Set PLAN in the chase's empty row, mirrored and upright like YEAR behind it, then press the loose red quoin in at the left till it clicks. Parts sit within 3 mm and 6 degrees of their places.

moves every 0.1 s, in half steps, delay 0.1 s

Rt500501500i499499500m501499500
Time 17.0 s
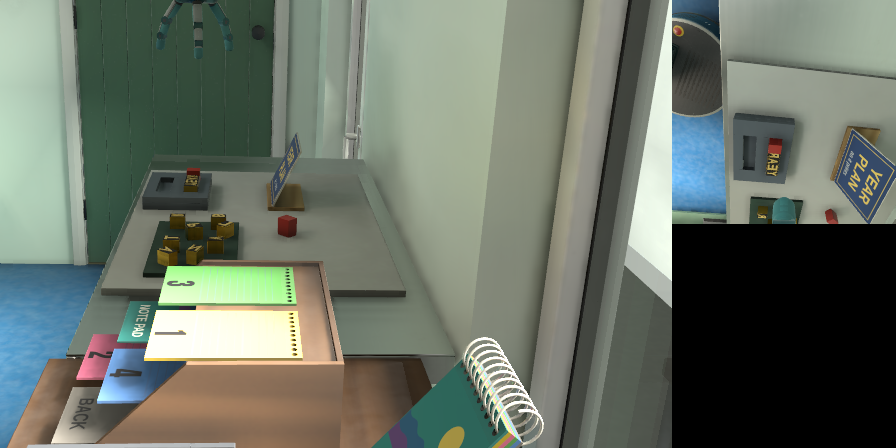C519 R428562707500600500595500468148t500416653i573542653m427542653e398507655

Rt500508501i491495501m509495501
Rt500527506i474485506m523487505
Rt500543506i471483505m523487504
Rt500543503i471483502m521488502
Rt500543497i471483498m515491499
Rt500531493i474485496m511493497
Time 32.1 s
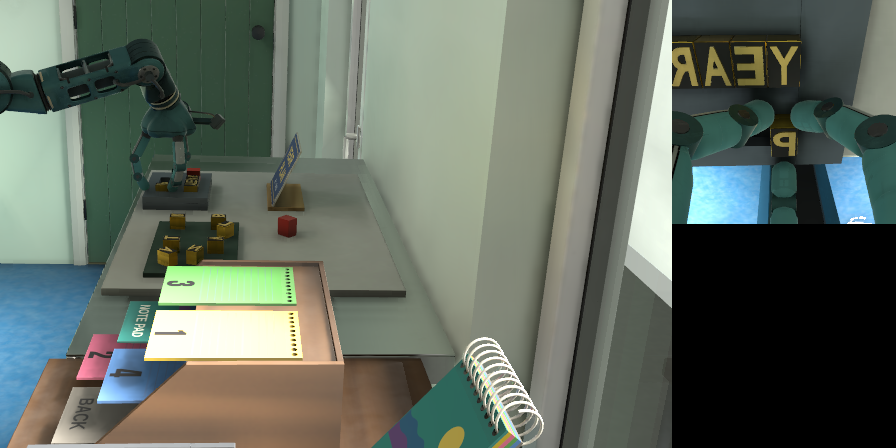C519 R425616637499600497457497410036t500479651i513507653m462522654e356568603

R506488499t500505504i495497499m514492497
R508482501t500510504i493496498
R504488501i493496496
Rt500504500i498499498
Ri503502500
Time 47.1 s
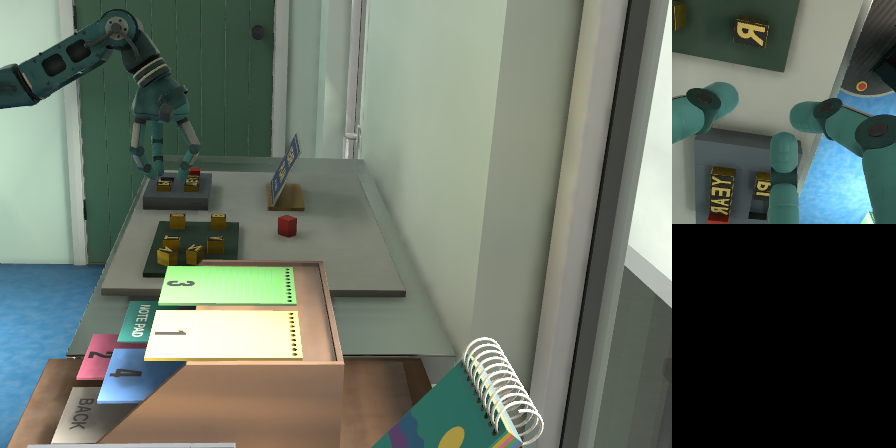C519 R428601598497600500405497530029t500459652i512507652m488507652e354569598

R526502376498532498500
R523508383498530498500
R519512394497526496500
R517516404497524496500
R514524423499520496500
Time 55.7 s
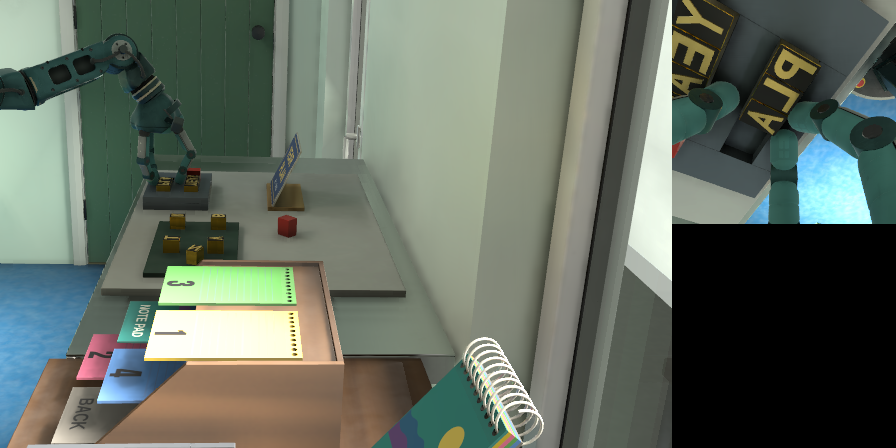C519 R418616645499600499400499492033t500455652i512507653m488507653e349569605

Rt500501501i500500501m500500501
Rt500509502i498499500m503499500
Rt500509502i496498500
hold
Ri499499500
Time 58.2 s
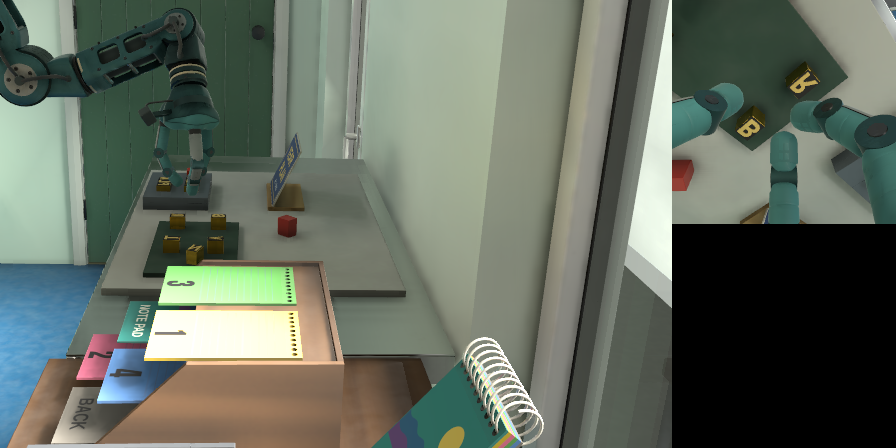C519 R442602590495600502468496595027t500462654i512507652m488507653e374562601

R537510393495570497500
R531514404495562495500
R524520421495550495500
R517528441497538496500
R509538468497522496500
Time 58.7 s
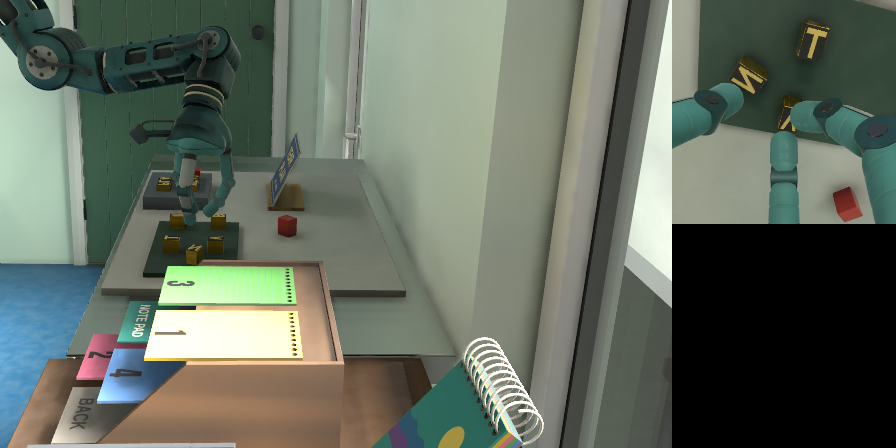C519 R451607563499600501527500596027t500462654i512507652m488507653e391552589

R502542489498508498500
R498530500
R500510502
hold
hold
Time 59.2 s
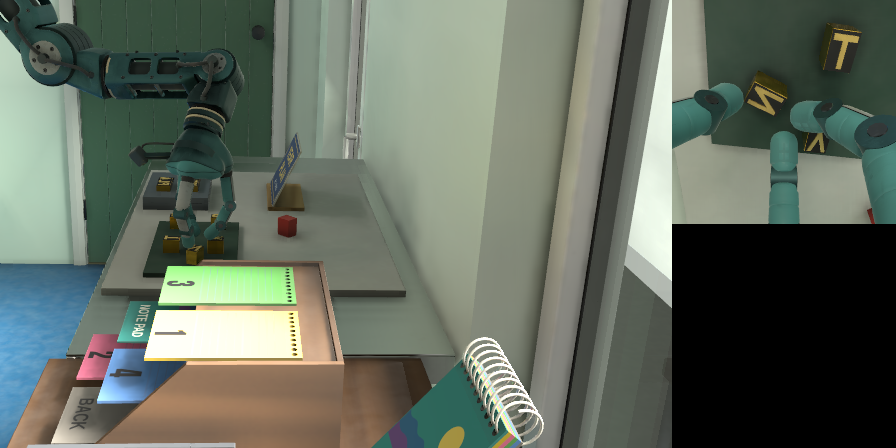C519 R451613561500600500530500595027t500462654i512507652m488507653e391551589

R498506500500498500500
R498514500
R498522502500498500500
R498522502
R500518500
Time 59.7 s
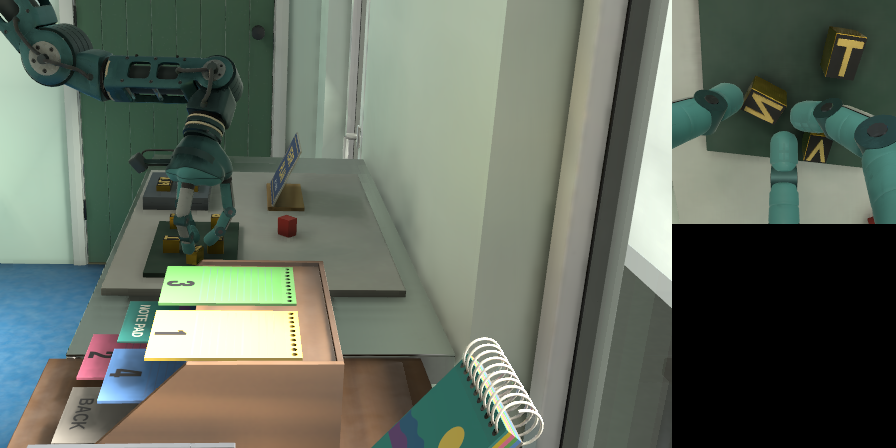C519 R451616562500600500529500596027t500462654i512507652m488507653e391551589

R500514500
hold
hold
hold
Rt500507499i497498500m503498499
Rm503498500
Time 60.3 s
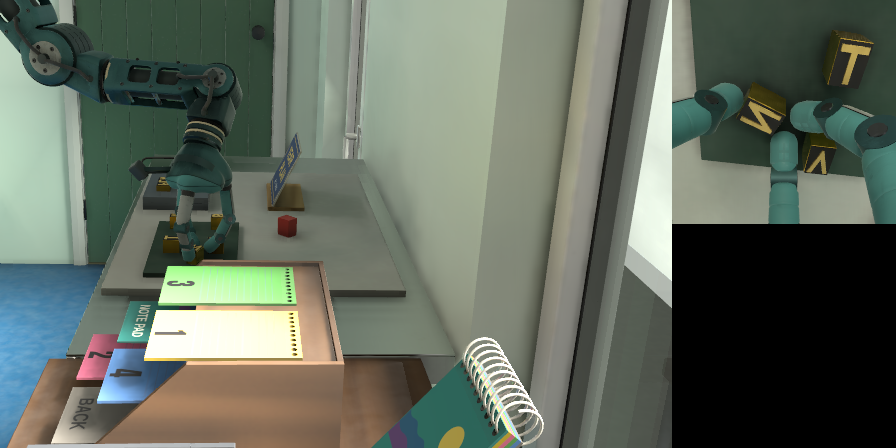C519 R451618562500600500529500596026t500463654i512507652m488507653e391551589

Rt500508499
Rt500508498i497498500m502499500
Rt500509497i496498499m504498499
Rt500511496i494497498m505497498
Rt500512496i493496497m507496497
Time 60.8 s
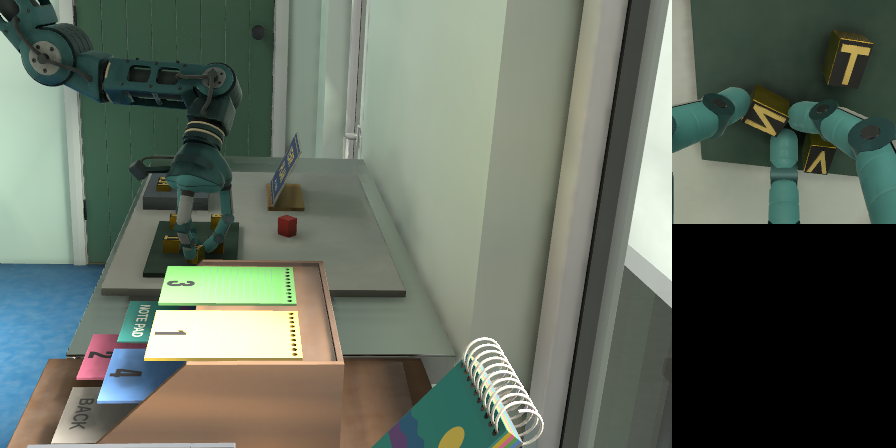C519 R451618562500600500529500596021t500468653i510506654m490506654e391551589

Rt500512496i492495496m508495496
Rt500513496i491495495m509495495
hold
hold
R500492500
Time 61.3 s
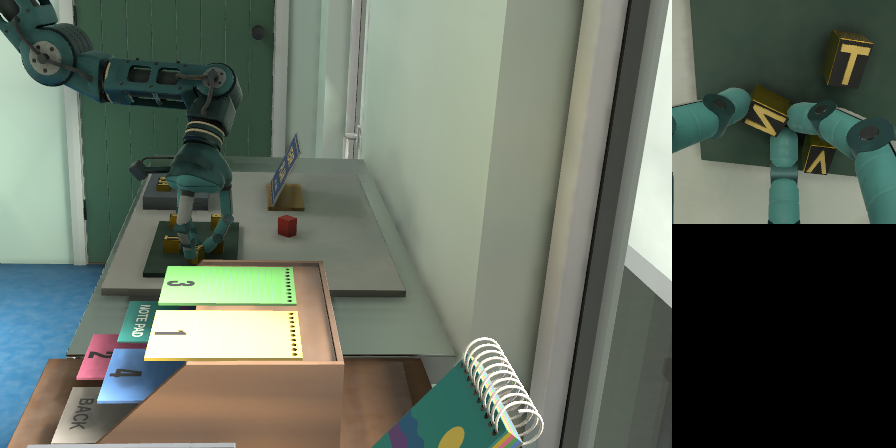C519 R451618562500600500529500596019t500468653i509505653m491505653e391551589

R500480500
R500462500
R498450502500498500500
R493450519502488502500
R489456542502474502500
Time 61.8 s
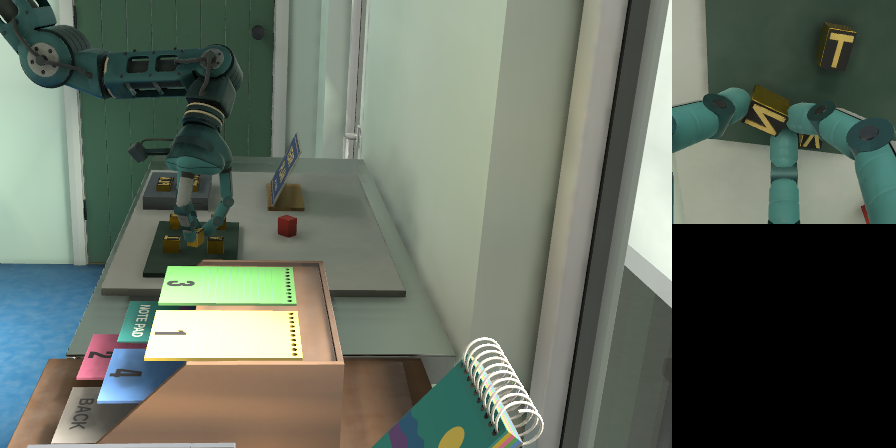C519 R450609563499600500526500597019t500468653i509505653m491505653e390553590

R484464565503462504500
R477472583503452506500
R471478598503444504500
R469482606503438504500
R464486613503432504500
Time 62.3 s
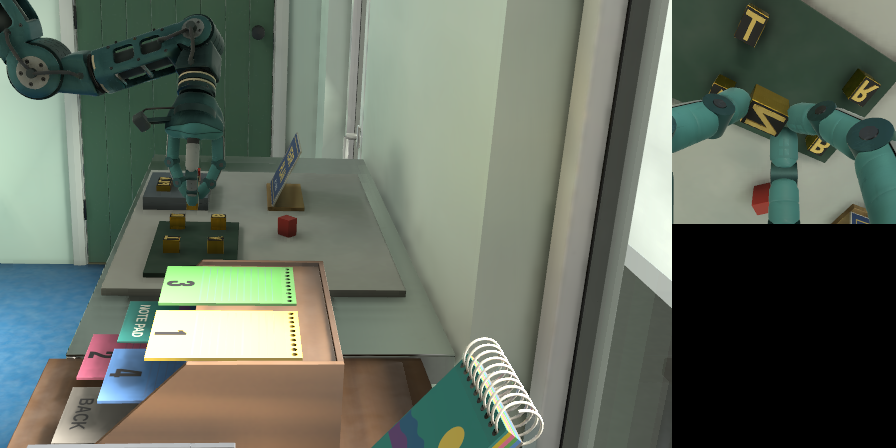C519 R444601586496600501480498598019t500468653i509505653m491505653e379560599

R460490618505430503500
R457494622505428503500
R456496625504424501500
R453498623504424499500
R451500620504426499500
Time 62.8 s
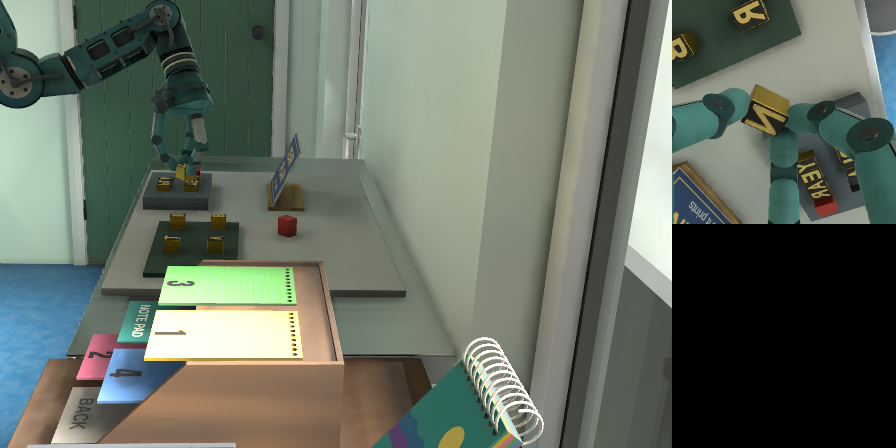C519 R432600618494600500423495563019t500468653i509505653m491505653e365565608

R452504613506428499500
R455506609506430499500
R459510598506438497500
R463516585506446497500
R469522570504454497500
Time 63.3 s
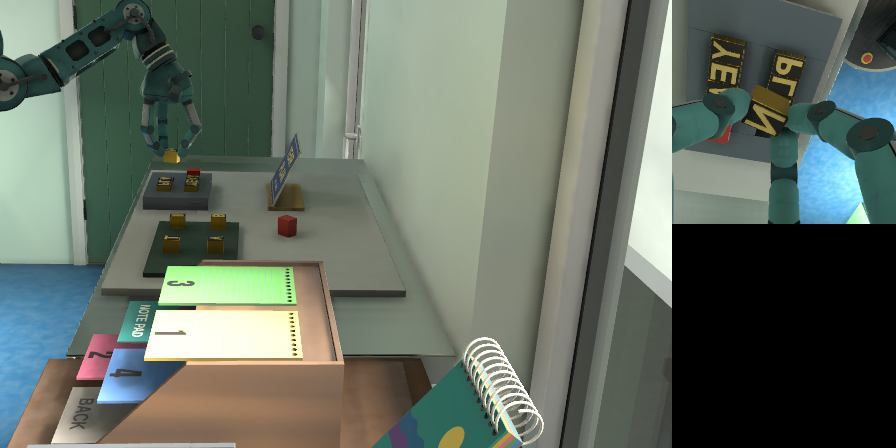C519 R421602646496600500400496508019t500468653i509505653m491505653e356567611

R476526553504464497500
R486534529502480500500
R495538509
R500532500
R502522500
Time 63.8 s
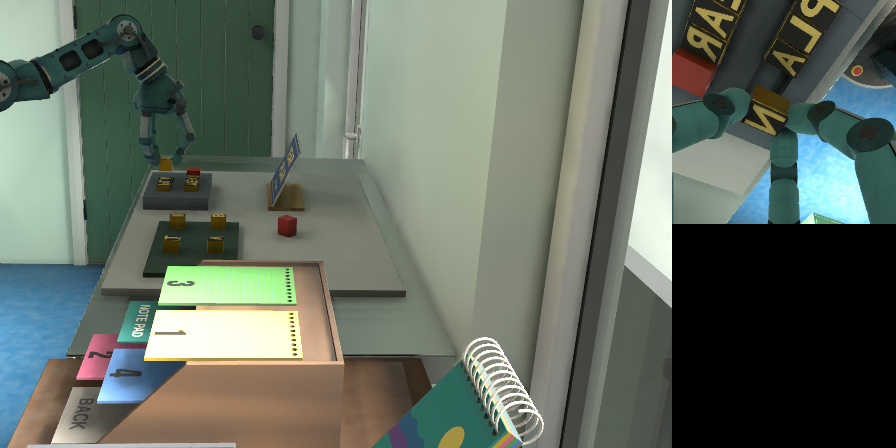C519 R417610653497600500401497490019t500468653i509505653m491505653e353568610

hold
hold
hold
R498502498503502493500
R497508496503504481500
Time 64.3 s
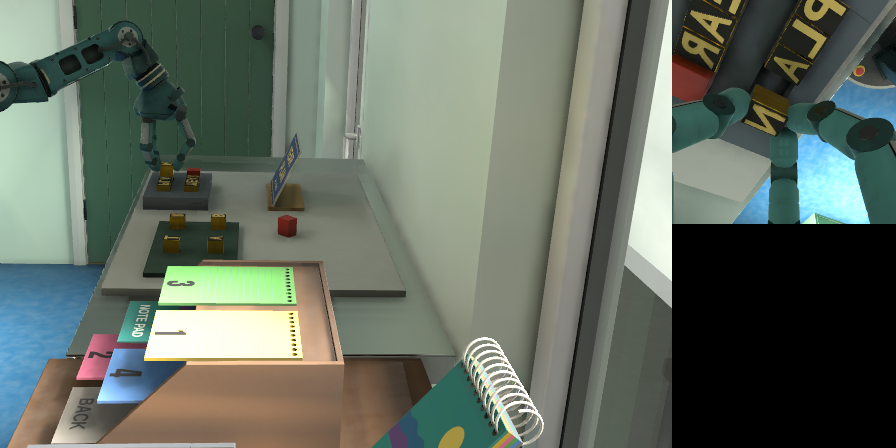C519 R418612653498600501400499491019t500468653i509505653m491505653e352568609

R495510497504504475500
R493508497502502475500
R494510499501500482500
R498510500500500490500
R500508500501500496500
